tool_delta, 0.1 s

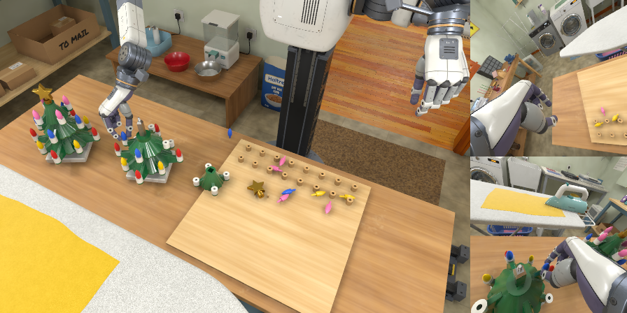R -325 707 719, 17 94 -30, -85 -2 -53, 3, tips 16 34 124, 16 60 125, 7 44 67, -10 41 60, -22 40 54. L 377 459 557, 0 100 0, 8 0 100, 11, tips 15 -29 124, 15 -66 125, 6 -44 74, -10 -40 66, -21 -39 60. Base. Camera 843, 0 74 67, 100 0 0

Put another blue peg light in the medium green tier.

R500500501500500500498t500501500i500499500m500499502r500500502l500500502 L500500500500500500501t500500500i499499500m500500499r500500499l500500500 B500500500
